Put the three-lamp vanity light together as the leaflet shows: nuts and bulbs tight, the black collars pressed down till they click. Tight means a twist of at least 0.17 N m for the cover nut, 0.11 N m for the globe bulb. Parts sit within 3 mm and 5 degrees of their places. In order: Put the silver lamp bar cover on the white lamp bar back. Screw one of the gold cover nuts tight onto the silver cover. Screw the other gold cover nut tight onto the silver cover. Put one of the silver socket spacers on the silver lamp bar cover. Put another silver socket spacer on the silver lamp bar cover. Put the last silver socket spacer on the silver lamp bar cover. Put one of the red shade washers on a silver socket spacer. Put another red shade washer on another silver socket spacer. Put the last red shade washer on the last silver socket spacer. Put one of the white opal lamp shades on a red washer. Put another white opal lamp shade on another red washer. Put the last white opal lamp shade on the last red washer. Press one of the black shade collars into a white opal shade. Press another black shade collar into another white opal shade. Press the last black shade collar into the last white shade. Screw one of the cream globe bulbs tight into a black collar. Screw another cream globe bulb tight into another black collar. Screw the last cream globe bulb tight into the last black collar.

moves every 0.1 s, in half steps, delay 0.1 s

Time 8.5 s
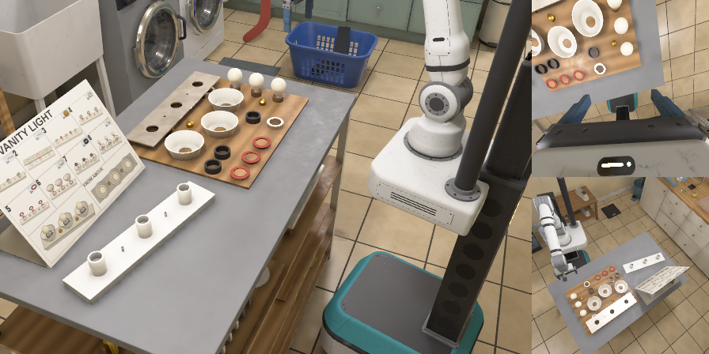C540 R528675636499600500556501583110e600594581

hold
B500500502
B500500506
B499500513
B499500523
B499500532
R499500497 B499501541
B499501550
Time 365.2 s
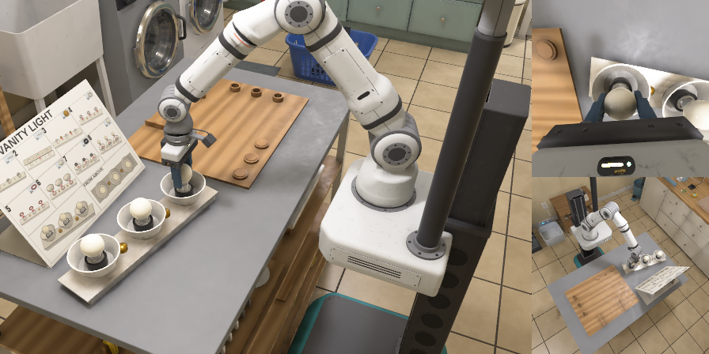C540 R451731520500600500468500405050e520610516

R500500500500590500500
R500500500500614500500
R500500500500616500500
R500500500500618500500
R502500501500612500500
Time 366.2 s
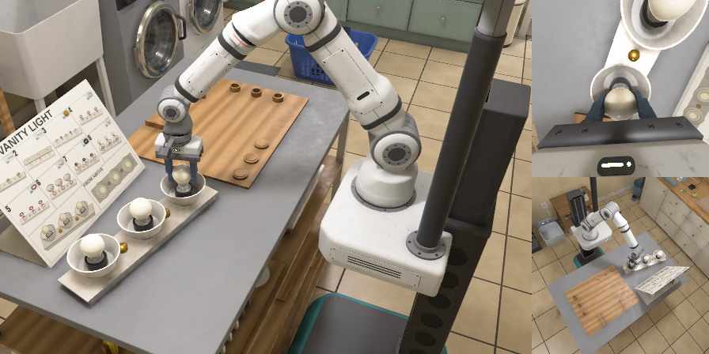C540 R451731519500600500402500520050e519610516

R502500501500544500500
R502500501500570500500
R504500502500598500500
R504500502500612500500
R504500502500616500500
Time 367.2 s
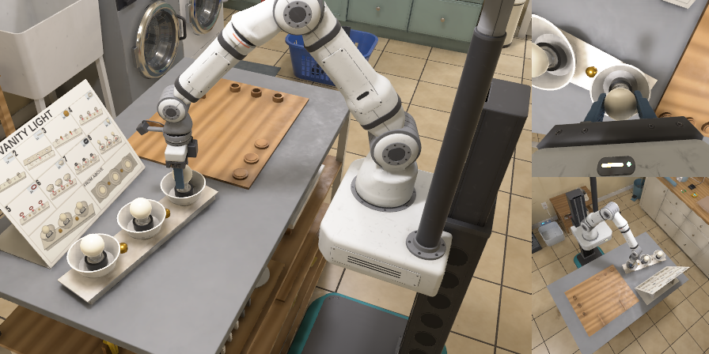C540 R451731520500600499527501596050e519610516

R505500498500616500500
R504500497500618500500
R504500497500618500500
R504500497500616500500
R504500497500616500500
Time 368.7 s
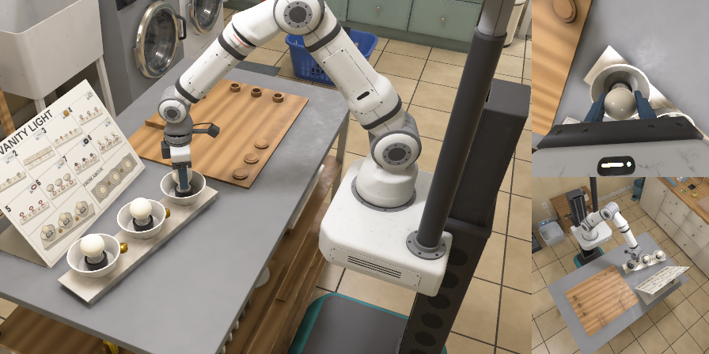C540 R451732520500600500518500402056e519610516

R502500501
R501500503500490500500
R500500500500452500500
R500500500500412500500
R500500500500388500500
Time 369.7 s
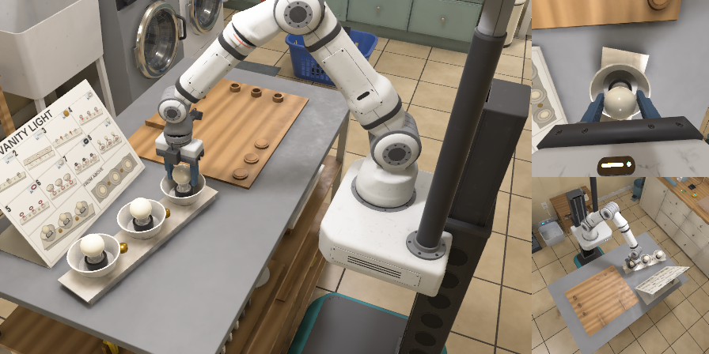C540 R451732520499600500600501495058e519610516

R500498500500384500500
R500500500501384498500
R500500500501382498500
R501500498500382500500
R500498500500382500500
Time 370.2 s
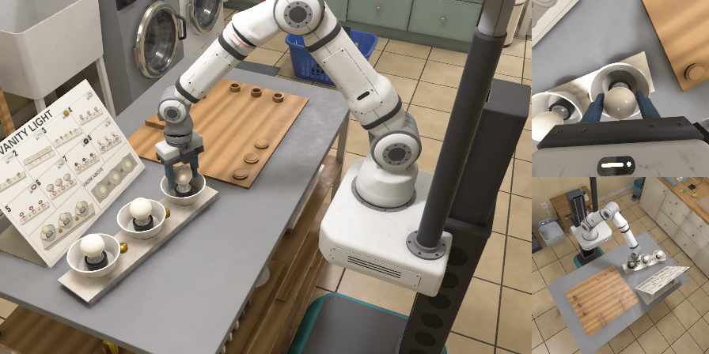C540 R451732520499600500555501583058e519610516

R500500500500384500500
R500500500500384500500
R500500500500382500500
R502498501500382500500
R500500500500382500500
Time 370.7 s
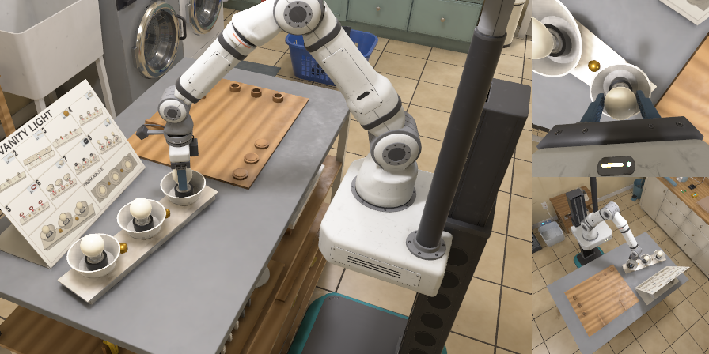C540 R451732520499600499466500594058e519610516

R500500500500384500500
R500500500502384501500
R500498500502382501500
R501500498500382500500
R500500500500382500500
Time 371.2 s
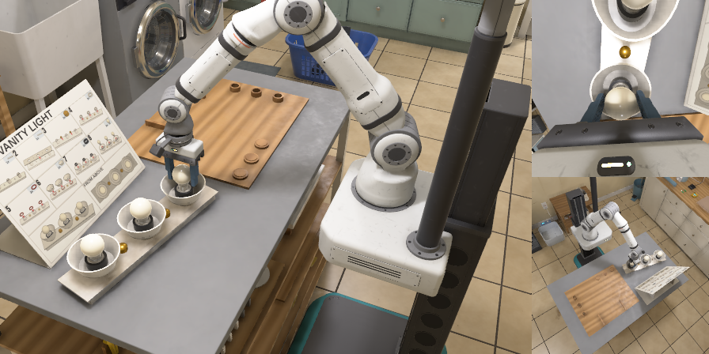C540 R451731520499600500402499519058e519610516

R500500500500384500500
R500498500500384500500
R500500500500382500500
R500500500500382500500
R502500501500390500500
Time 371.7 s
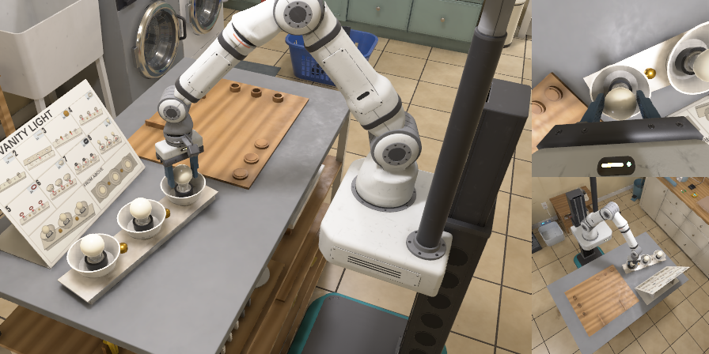C540 R451732520500600499442499419058e519610516

R500498500500430500500
R500498500500472500500
R500500500
hold
hold
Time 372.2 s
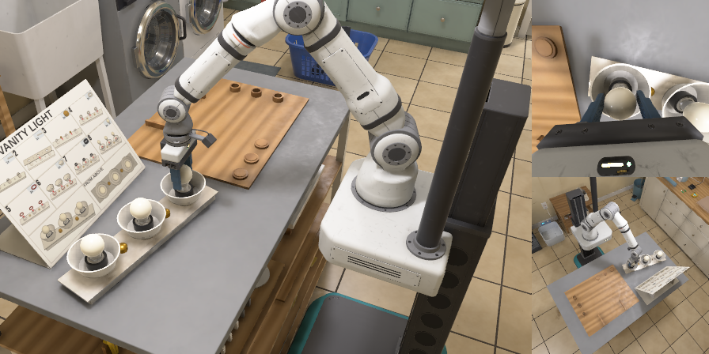C540 R451732520500600499470500405058e519610516

hold
R500500500500500500484
hold
hold
hold
R500500500499508502500
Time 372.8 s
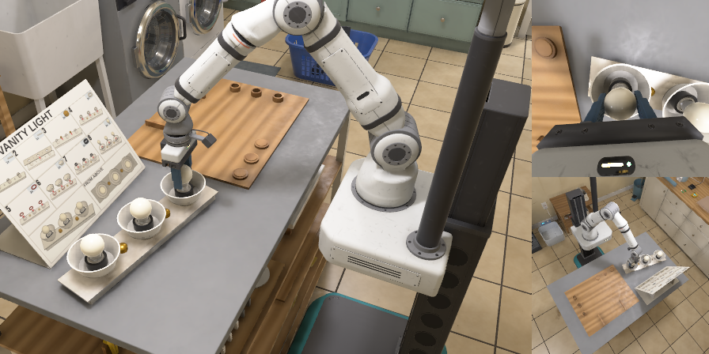C540 R451732520500600500470500405049e519610516

R500500500499546502492
R500500500500588500500
R500500500500612500500
R500500500500616500500
R502500501500616500500
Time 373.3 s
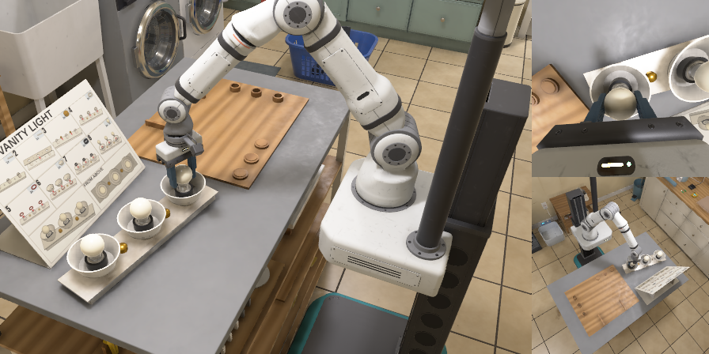C540 R451732520500600500415500448049e519610516

R502500501500618500500
R502500501500618500500
R502500501500612500500
R502500501500586500500
R502500501500560500500
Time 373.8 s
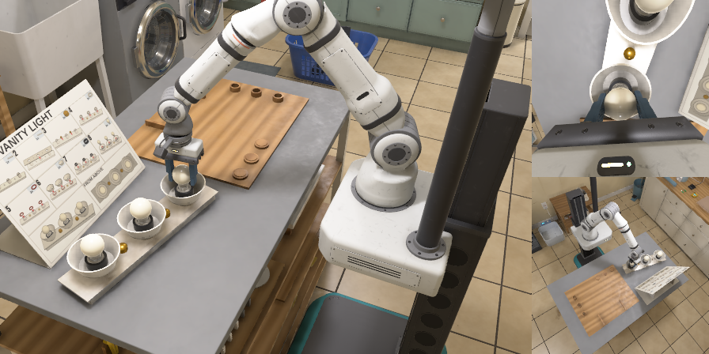C540 R451732520500600500408500540049e519610516

R502500501500544500500
R502500501500538500500
R502500501500538500500
R502500501500544500500
R502500501500570500500
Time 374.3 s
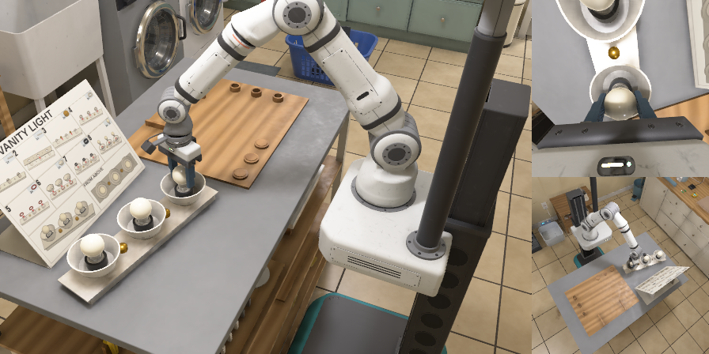C540 R451732520500600499429500571049e519610516

R502500501500596500500
R502500501500612500500
R502500501500616500500
R503500499500618500500
R503500499500618500500
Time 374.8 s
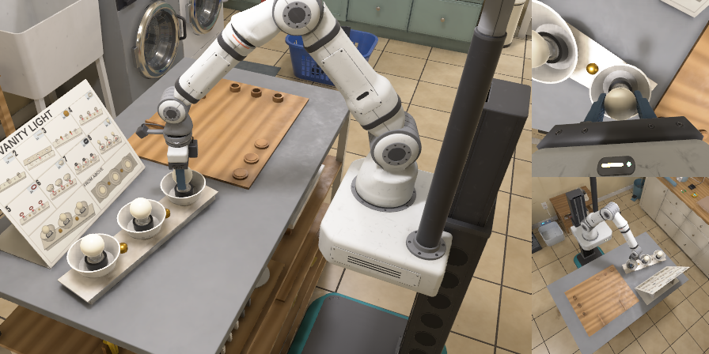C540 R451732520500600500526501596049e519610516

R503500499500618500500
R503500499500618500500
R503500499500618500500
R503500499500618500500
R503500499500616500500
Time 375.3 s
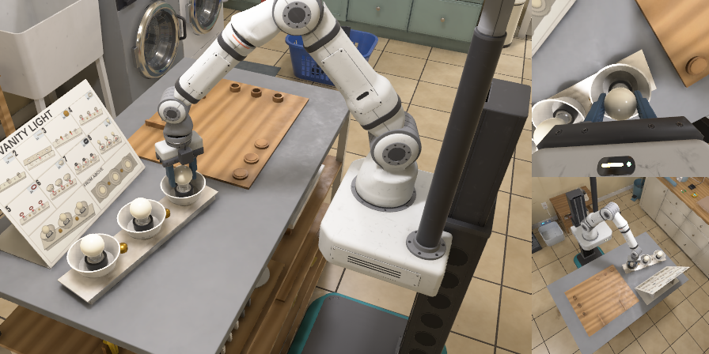C540 R451732520500600500593501536049e519610516

R503500499500612500500
R503500499500586500500
R501500498500558500500
R501500498500542500500
R501500498500540500500
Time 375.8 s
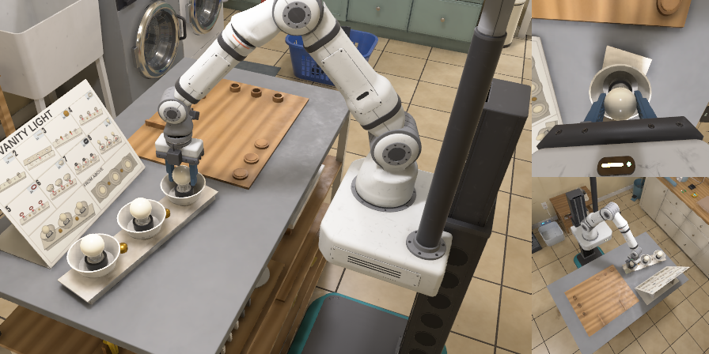C540 R451732520500600500595500468049e519610516

R501500498500540500500
R501500498500544500500
R501500498500568500500
R501500498500596500500
R501500498500614500500
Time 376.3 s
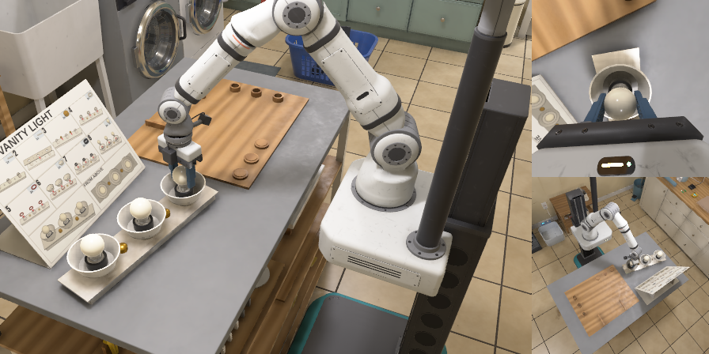C540 R451732520500600500564500423049e519610516

R501500498500610500500
R501500498500572500500
R500500500500528500510
R500500500500504500509
hold
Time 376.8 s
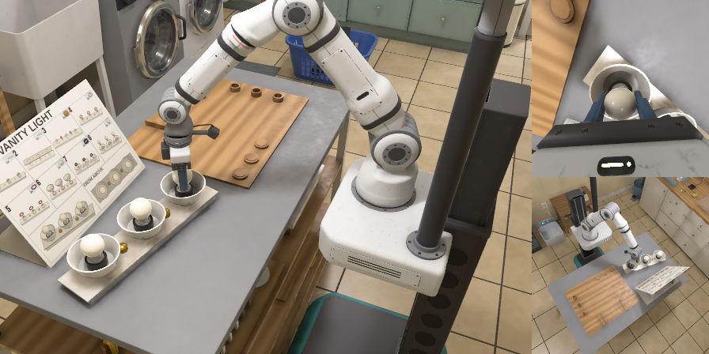C540 R451733520500600500517500402054e519610516

hold
R500498500500492500500
R500498500500454500500
R500500500500412500500
R500500500500388500500
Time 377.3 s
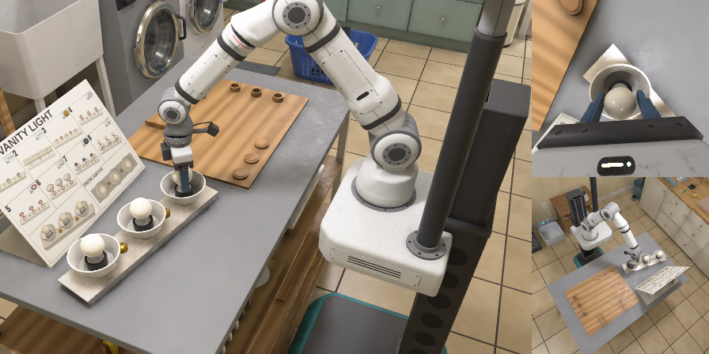C540 R451732520500600500546500411058e519610516

R500500500500384500500
R500498500500384500500
R502500501500382500500
R503500499500382500500
R500500500500382500500
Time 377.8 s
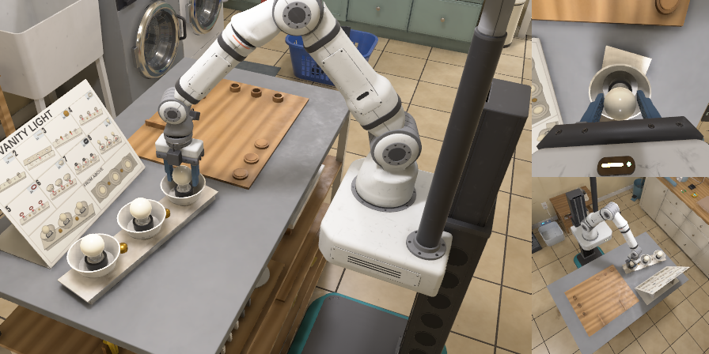C540 R451733520500600500600500494058e519610516

R500498500500384500500
R500500500500384500500
R500500500500382500500
R500500500500382500500
R500500500500384500500
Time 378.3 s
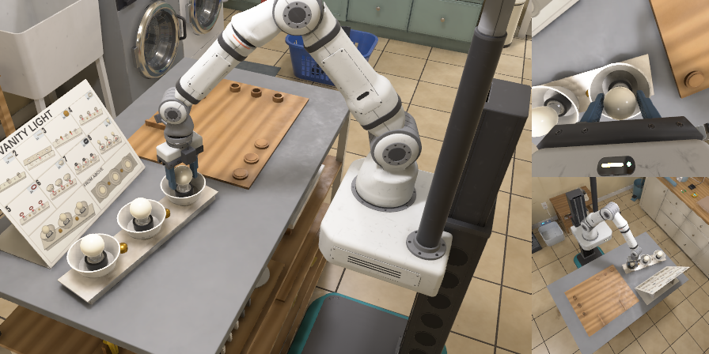C540 R451733520499600499547501588058e519610516

R500500500500384500500
R500498500500382500500
R500498500500382500500
R500500500502382501500
R500500500502384501500
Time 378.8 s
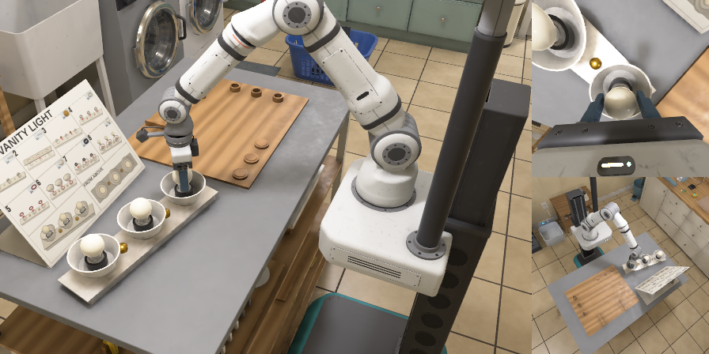C540 R451732520499600499457500591058e519610516

R501500498500384500500
R500500500500382500500
R502500501500382500500
R502500501502382501500
R500498500502384501500
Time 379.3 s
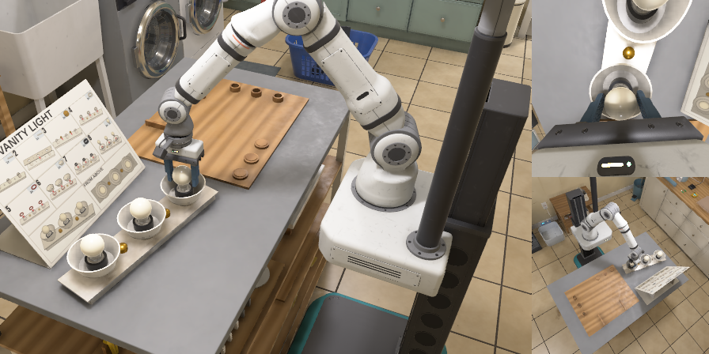C540 R451733520499600499400499510058e519610516

R500498500500384500500
R500500500500382500500
R500500500500382500500
R500500500500382500500
R500500500500390500500
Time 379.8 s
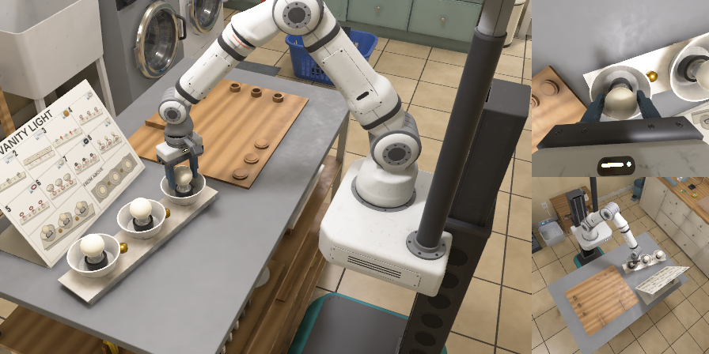C540 R451733520500600499449499414058e519610516

R500500500500430500500
R500498500500472500500
hold
hold
R502500501500500500484
hold
